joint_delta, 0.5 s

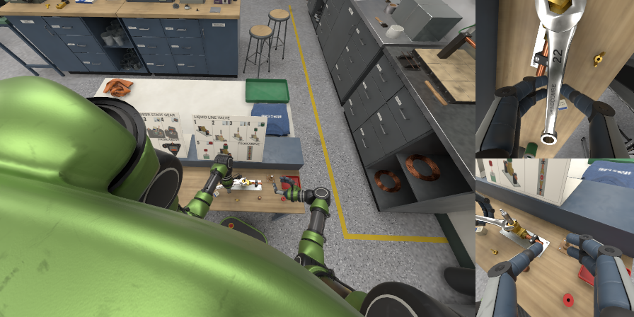R joints 2 -2 78 60 -100 2, 451 -38 946, 39 72 -57, 88 -48 0, 36, tips 0 -27 146, 12 26 147, -12 26 146. L joints 7 -14 93 19 -109 35, 317 225 870, 6 6 -100, -75 -65 -9, 16, tips 0 16 144, 12 -17 146, -12 -17 146. Torso joints 832. Base. Head 29 63. Camera 88 30 1818, 40 22 -89, 48 -88 0

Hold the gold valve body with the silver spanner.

R500500500500500500501t500500500i500500500m500500500 L494507493504503507485t500475488i500524489m500526488 B500500500
